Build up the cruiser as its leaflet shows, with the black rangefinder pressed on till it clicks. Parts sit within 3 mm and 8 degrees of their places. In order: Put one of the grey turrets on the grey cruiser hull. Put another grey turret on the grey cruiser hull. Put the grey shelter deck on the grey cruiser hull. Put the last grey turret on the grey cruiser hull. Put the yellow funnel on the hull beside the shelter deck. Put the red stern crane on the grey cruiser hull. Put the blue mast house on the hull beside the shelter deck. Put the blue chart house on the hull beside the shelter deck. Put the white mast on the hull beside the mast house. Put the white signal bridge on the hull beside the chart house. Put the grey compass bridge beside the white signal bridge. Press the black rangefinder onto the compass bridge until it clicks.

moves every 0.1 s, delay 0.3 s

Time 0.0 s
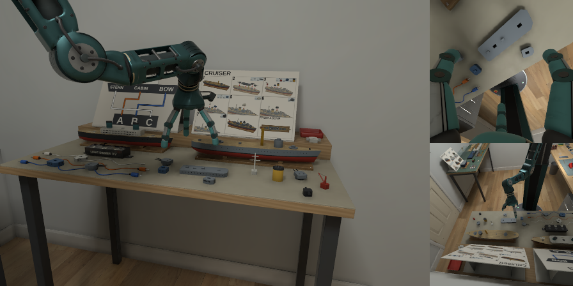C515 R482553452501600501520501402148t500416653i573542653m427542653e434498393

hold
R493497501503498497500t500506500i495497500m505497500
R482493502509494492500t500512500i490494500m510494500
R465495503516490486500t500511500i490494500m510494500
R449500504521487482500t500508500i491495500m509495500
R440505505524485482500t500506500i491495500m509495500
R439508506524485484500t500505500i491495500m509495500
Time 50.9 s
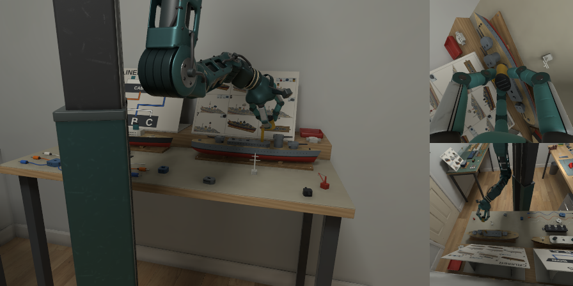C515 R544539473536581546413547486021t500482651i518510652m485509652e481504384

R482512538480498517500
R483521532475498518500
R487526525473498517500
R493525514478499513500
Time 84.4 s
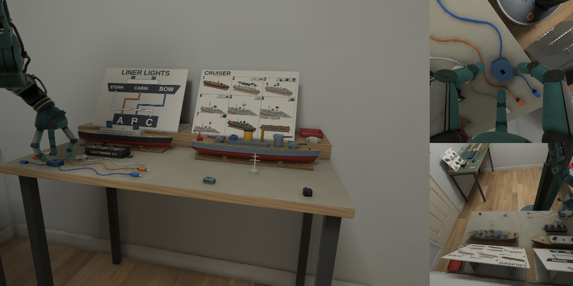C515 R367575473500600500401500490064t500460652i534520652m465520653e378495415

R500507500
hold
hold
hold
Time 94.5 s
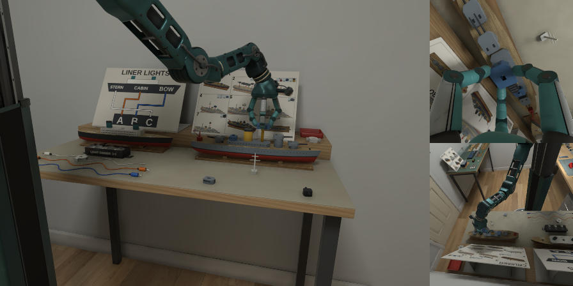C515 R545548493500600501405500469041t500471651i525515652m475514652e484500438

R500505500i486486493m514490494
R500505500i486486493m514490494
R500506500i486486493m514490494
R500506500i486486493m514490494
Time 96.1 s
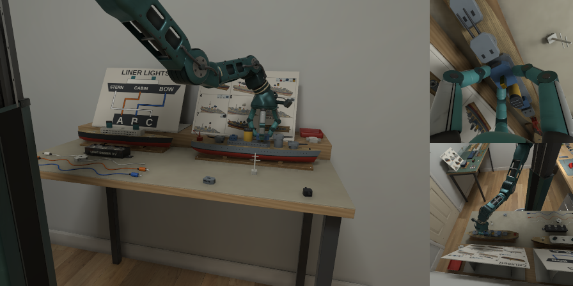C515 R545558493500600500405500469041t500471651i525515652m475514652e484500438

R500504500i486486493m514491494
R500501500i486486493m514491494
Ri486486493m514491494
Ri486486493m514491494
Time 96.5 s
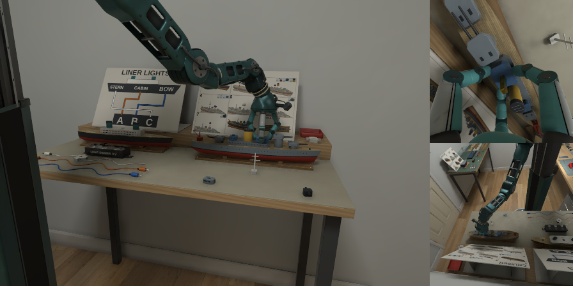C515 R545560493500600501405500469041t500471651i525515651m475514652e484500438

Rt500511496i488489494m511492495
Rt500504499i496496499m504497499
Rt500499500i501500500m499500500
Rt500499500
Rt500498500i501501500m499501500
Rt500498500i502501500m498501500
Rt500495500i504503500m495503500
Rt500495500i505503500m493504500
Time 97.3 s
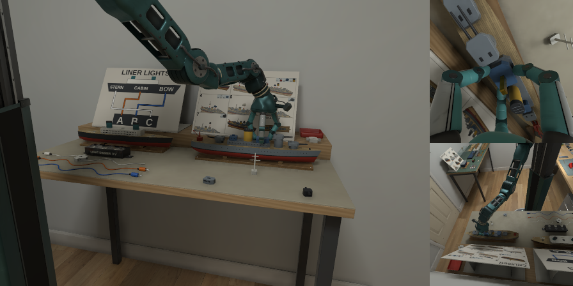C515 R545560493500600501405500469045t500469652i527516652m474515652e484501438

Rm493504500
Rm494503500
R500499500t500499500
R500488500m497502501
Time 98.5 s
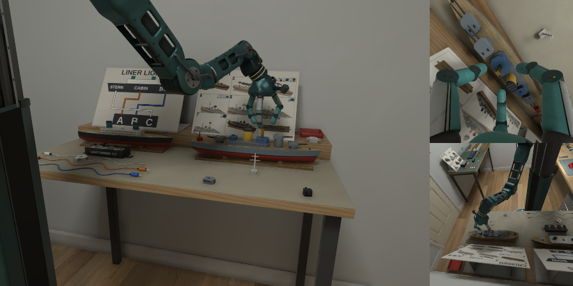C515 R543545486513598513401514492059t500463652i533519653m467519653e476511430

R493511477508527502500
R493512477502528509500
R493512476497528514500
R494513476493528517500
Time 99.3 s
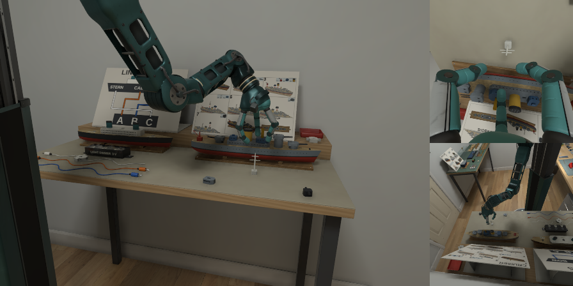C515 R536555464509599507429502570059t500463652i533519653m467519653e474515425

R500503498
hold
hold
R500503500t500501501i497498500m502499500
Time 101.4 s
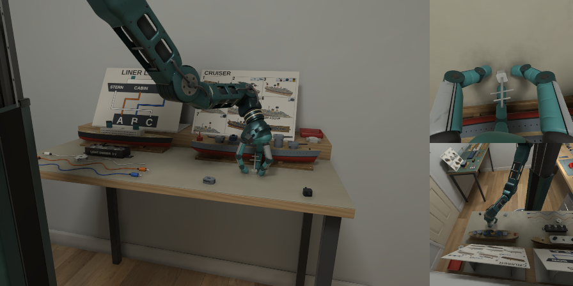C515 R535579461500600500439501579040t500471652i524514653m476514653e478511428

Rt500508500i493496500m508496500
Rt500512500i489494500m511494500
Rt500511500i490494500m507496500
Rt500503499i494497498m506497498
Rt500506496i490494494m511494494
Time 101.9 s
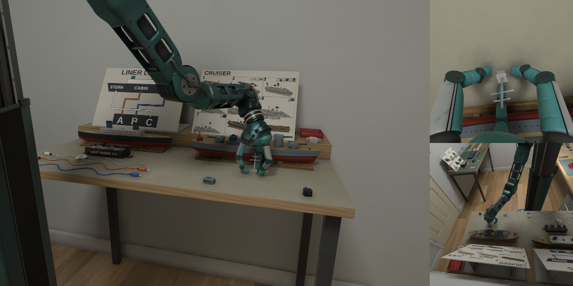C515 R535579461500600500439500579031t500477652i521512653m480512653e478511428

Rt500511494i485491491m516491491
Rt500512495
R500498500501499500500i487492493
R500488500502497499500
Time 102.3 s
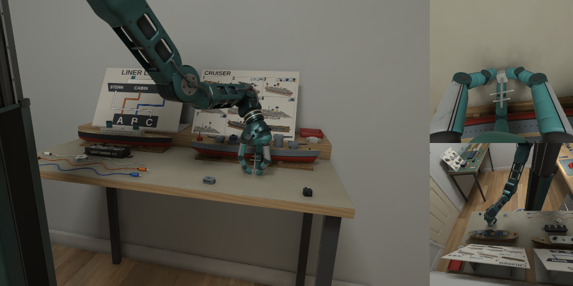C515 R535579461500600500439500579017t500482652i514508652m486508652e478511428

R499477500503494496500
R497468502505488491500
R496464506508482486500
R493465510509478482500
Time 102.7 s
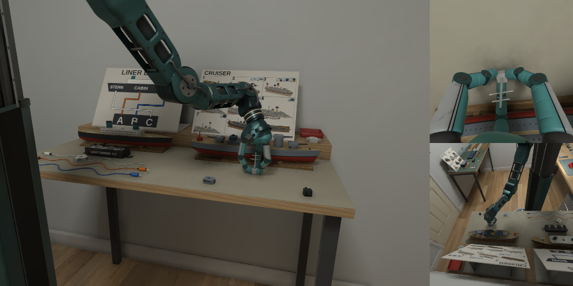C515 R535576461502600502437500578016t500483652i514508652m486508652e476514426

R491468513509475480500
R491473517508475479500
R491478520507475480500
R490483522503475484500
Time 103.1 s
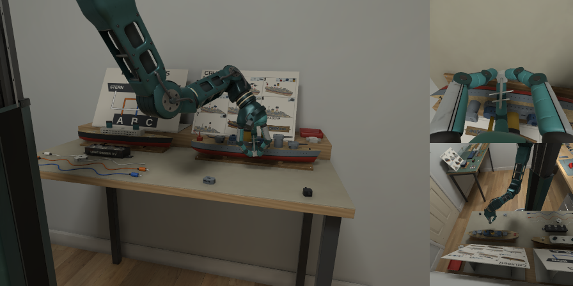C515 R533561464521596516419508558016t500483652i514508652m486508652e463523415

R490486524498475488500i488491493m513491493
R490488526491475495500t500512494i488491493m513491493
R490490528485475502500i488491493m513491493
R489493532482475507500i488491493m513491492
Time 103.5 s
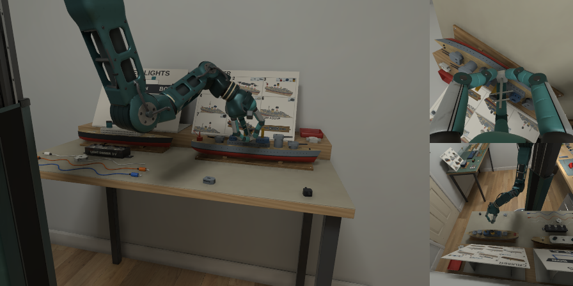C515 R529551473536587534407528525016t500483652i514508652m486508652e455527409

R488497534480475509500i488491493m513491492
R488502534480474511500i488491493m513491492
R489506532481475511500i488491493m513491493
R492511523486481509500i488491493m512490493
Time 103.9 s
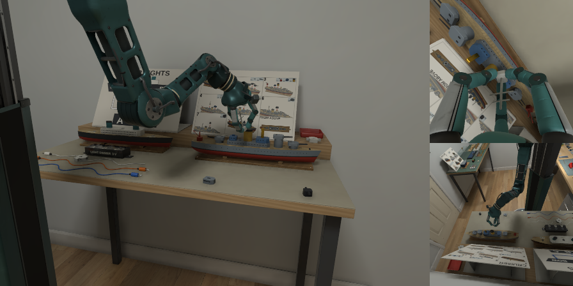C515 R524548486521595524405525483016t500483652i514508652m486508652e462521421

R496514513491487506500i488491493m512490492
R498510504496493503500i488491493m513490492
R499503500i488491493m512490492
R500501499i488491493m512490492
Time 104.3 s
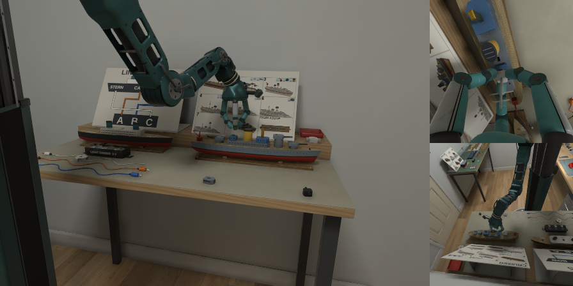C515 R520552497502600503414503450016t500483652i514508652m486508652e469512434

Ri488491493m512490492
Ri488490493m512490493
R500502500i488490493m512490493
R500504500501499499500i488490493m512490493
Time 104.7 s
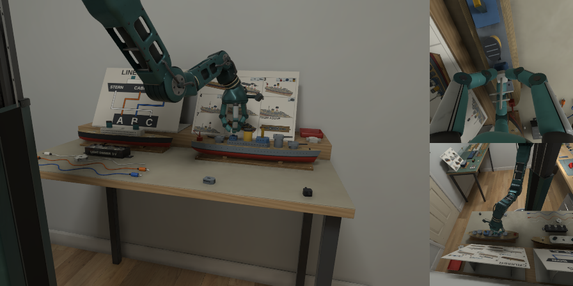C515 R519554498501600501416501446016t500483652i514508652m486508652e469512434

R500504500i489490493m512490492
R500503500i489490493m512490492
R500503500i489490493m512490492
R500503500i489490493m512490493
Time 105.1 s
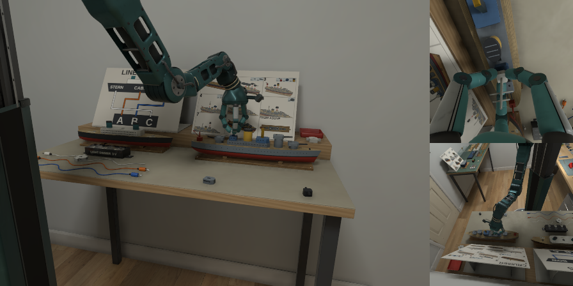C515 R519555498501600501416502446016t500483652i514508652m486508652e469513433

R500504500i489490493m511490493
R500504500i489490493m511490493
Ri489490493m511489493
R500501500i489490493m511489493
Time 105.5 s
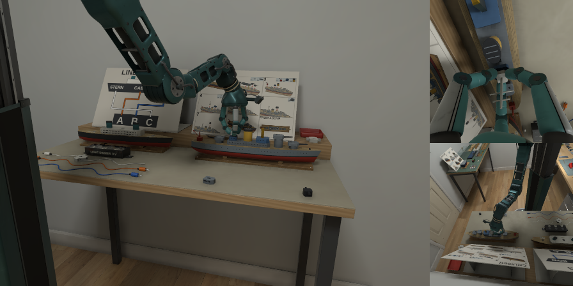C515 R519556498502600502416502446016t500483652i514508652m486508652e469513433

Ri489490493m511489493
R500501500i489490493m511489493
Rt500510496i491492495m509491495
Rt500504498i497497498m504497498
Rt500499500i501500500m499500500
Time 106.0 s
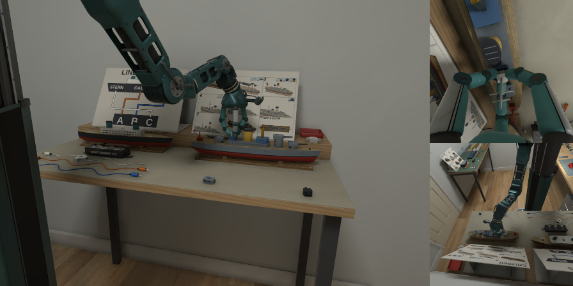C515 R519557498502600502416502446016t500483652i514508652m486508652e469513433

Rt500499500
Rt500499500i501501500m498501500
Rt500498500i502501500m498501500
Rt500495500i505503500m495503500
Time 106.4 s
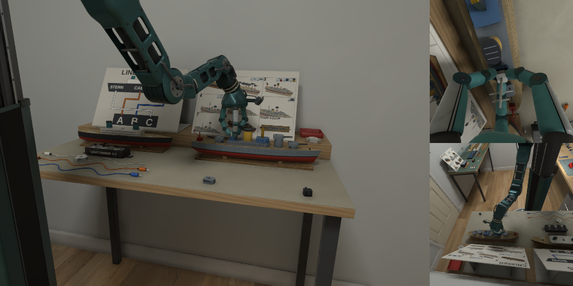C515 R519557498502600502416502446020t500481652i515509652m485509652e469513433

Rt500491500i511506501m492505500
Rt500493500i512507501
Ri511507501
R500498500i504502501m497501501
R500488500i499499500
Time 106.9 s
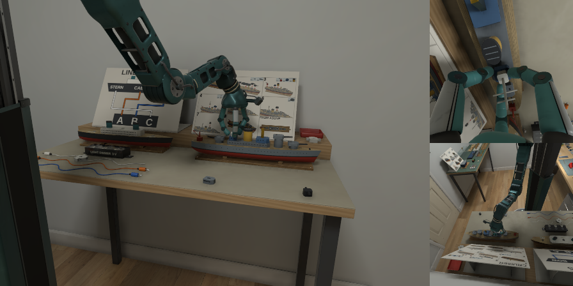C515 R519557498501600501416502446037t500473652i523513652m478513652e468513433

R500474500i497498500
R497459500503500498500
R491450499507501495500
R469466496515501491500
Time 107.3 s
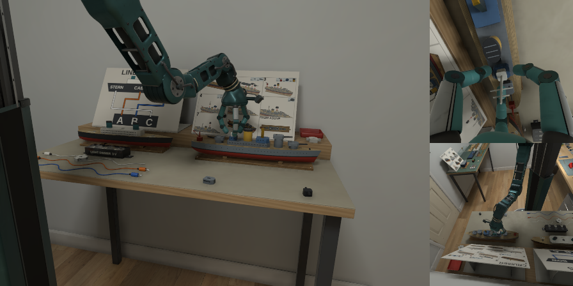C515 R519552498502600502416502446042t500472652i526515652m475514653e469512434

R446488495522502488500
R435503493527502489500
R433507492530502491500
R434510492528501495500
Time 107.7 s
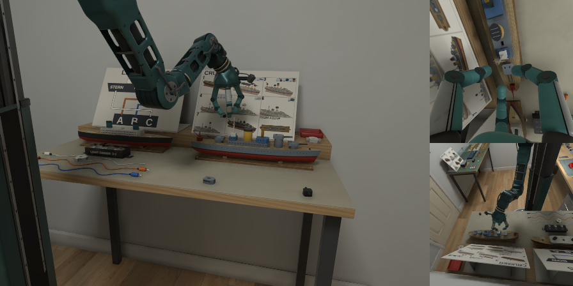C515 R507538498514596523417524450041t500472652i525514652m475514653e458520425

R436512494524499500500
R437514496518498506500
R437515496512497510500
R437514496507497512500
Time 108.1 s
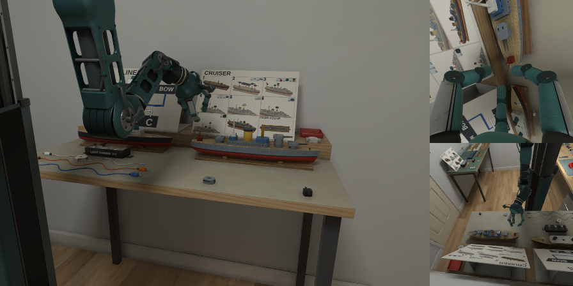C515 R479541495522578558419548467041t500472652i525514652m475514653e442530396

R438514496503497513500
R438516497501497514500
R438517497500497515500
R438517497497497515500
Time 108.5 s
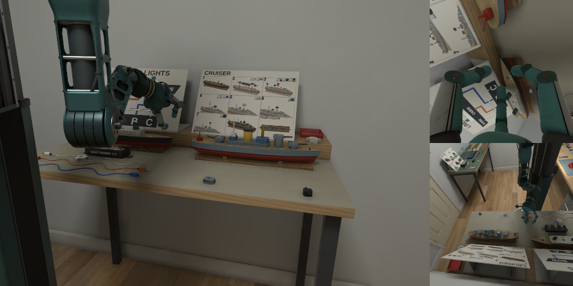C515 R451546494508573568413539469041t500472652i525514652m475514653e441530386

R438517497494497514500
R438519497489498512500
R439520498483498509500
R439521500476499504500
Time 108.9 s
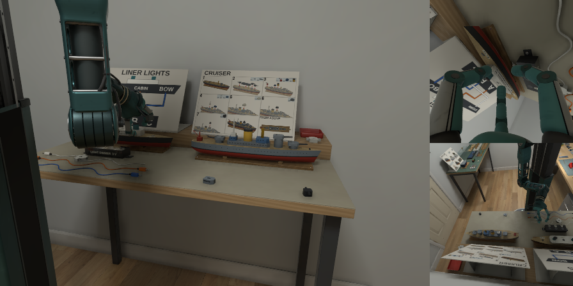C515 R424553492490574566408519465041t500472652i525514652m475514653e440530390

R440522500471500500500
R449521500471501496500
R459519500473501492500
R468519500476501491500
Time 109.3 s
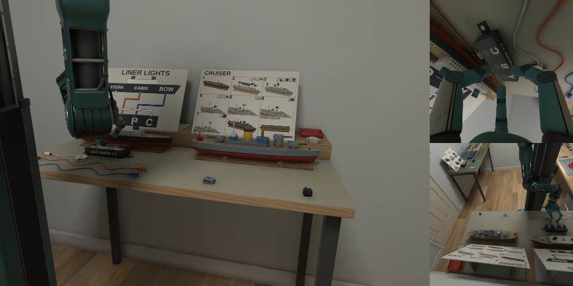C515 R398563491485591540407501462041t500472652i525514652m475514653e427527409

R479519500481501492500
R489517499487501494500
R496510499493501497500
hold
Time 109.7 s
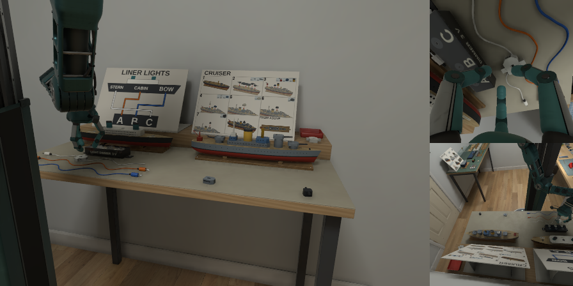C515 R383572490497600506407499464041t500472652i525514652m475514653e410515428

hold
hold
hold
Rt500503500i505503500m503498499
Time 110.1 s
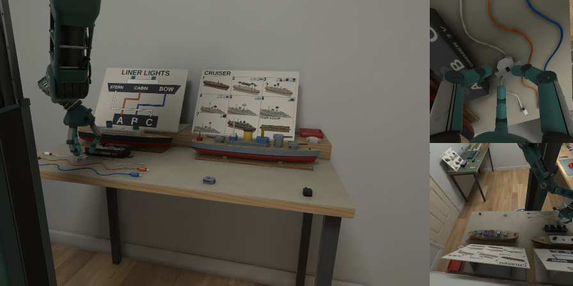C515 R382574489500600499406500465041t500472652i525514652m475514653e407511432

Ri508505502m503498500
Ri508505502
Ri508505501
R500500500i508505501
Ri508505501
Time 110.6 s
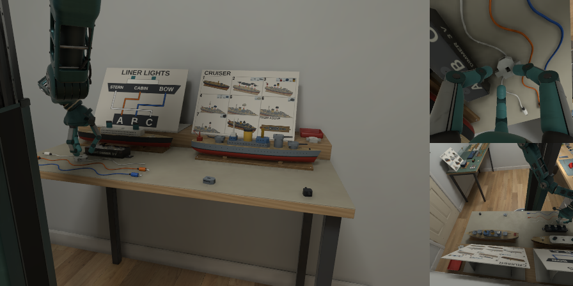C515 R382574489500600500406500465042t500474652i531518653m477513653e407511432

Ri508504500
Ri506504500
Ri506503499
Ri506503499
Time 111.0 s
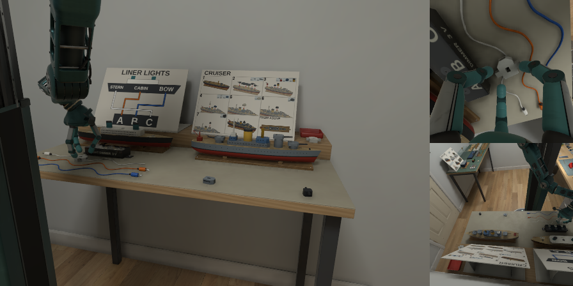C515 R382574489500600500406500465048t500475652i540523655m478513653e407511432

Ri506503499
Ri506503499
Ri505503499
R500503500
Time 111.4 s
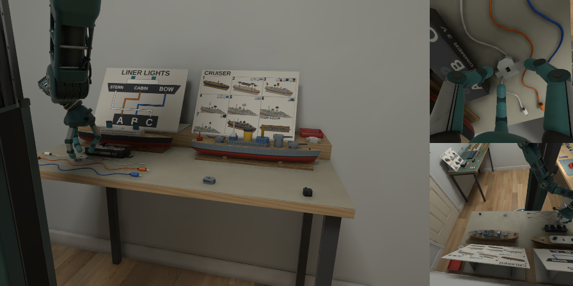C515 R382574489500600500406500465054t500474652i547527654m478513653e407511432

R500506500
R500507500
R500508500
R500507500
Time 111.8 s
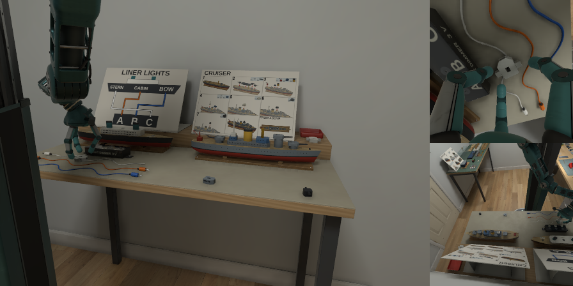C515 R382575489500600500406500465058t500474652i553530653m478513653e407511432

R500506500
hold
hold
hold
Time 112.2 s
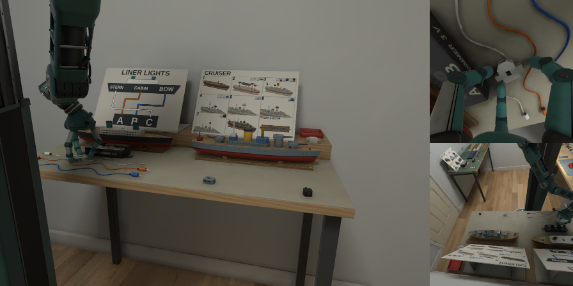C515 R382578489500600500406500465058t500474652i553531653m478513653e406511432

Rt500505500i495497500m505497500
Rt500510500i491495500
Rt500510501i490494500m505497500
Rt500504500i490494500m505497500
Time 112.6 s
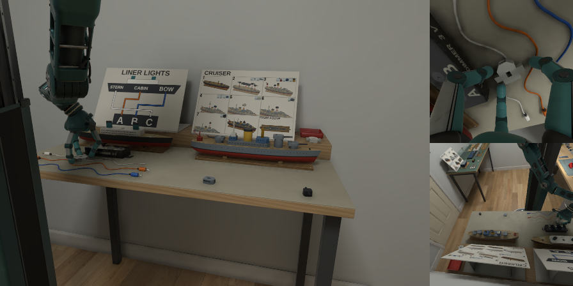C515 R382579489500600500406500465056t500476652i552530653m479512653e406511432

Rt500502500i490494500m505497500
Rt500504499i497498500m504498498
Rt500511495i489494498m511494493
Rt500517492i480489495m518490488
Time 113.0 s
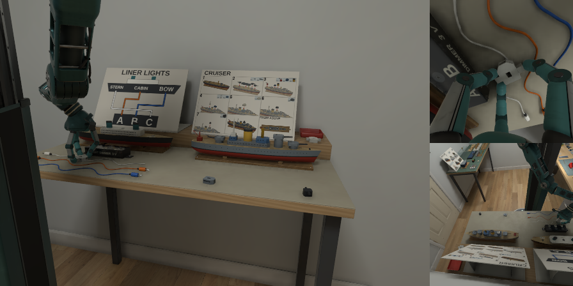C515 R382579489500600500406500465038t500483653i542524653m485509653e406511432

R501493500502500501500t500517491i476486494m519489488
R501481499505500502500i476486494m518490489
R505470499509500505500
R512465499513500507500
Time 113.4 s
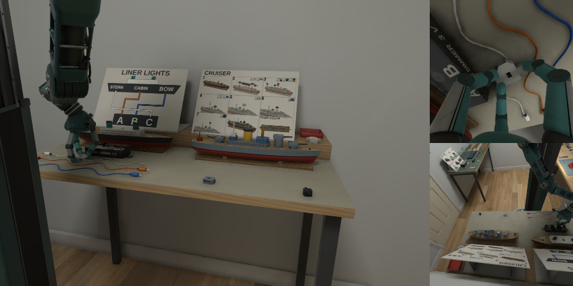C515 R383578489499600501406500465034t500487652i542524653m488507651e407511431

R518463499516500508500
R526463499520501509500
R536464499526501509500
R546466498528502507500
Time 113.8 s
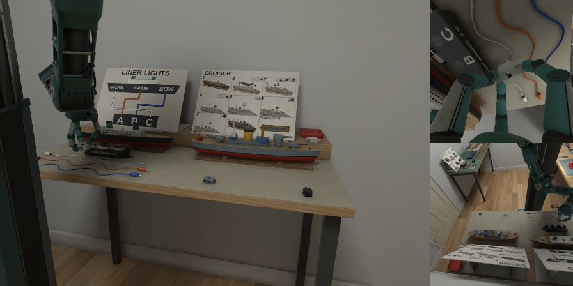C515 R387563490490598519406497465033t500487652i541524653m488507651e415520421

R553468499527502504500
R557473500523503499500
R559477501517504495500m517491490
R560481502510505491500
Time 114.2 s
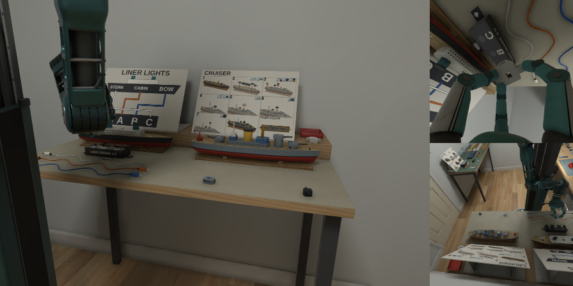C515 R405548490481582554406501466033t500487652i541524653m488507651e432529403

R560484503505505489500
R560486503502506488500
R561488502501506488500
R561490502500506488500
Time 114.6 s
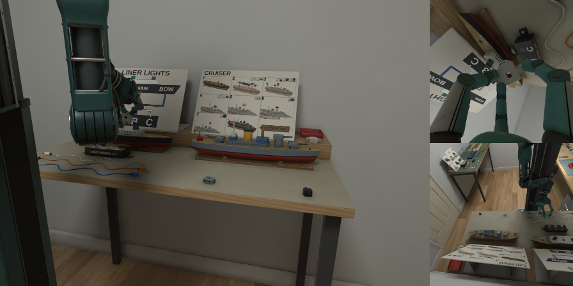C515 R431539491493573568405516473033t500487652i541524653m488507651e439530392

R561492502499506488500
R562493503498505489500i477487493m517492490
R562495503497505489500m517492490
R562497503497505489500m517492490
